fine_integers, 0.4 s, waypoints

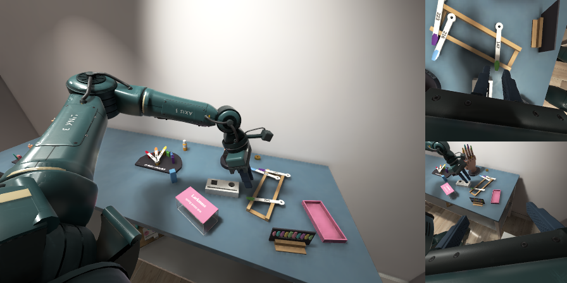R 285 -283 355, 60 57 -56, 74 -66 12, 110. L 457 163 89, 11 -35 -93, -96 -30 0, 24. Base. Head 35 31. Camera 103 52 439, 70 49 -51, 57 -82 0
28480,-28310,35494,-22885,-11126,-12928,11000,45671,16272,8864,23199,-17105,4456,2400,0,0,0,6099,5385

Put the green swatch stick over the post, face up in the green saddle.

28494,-28320,35595,-22876,-11129,-12933,11000,46879,11749,6264,24411,-15300,5180,2400,-40,-1,1,6097,5385
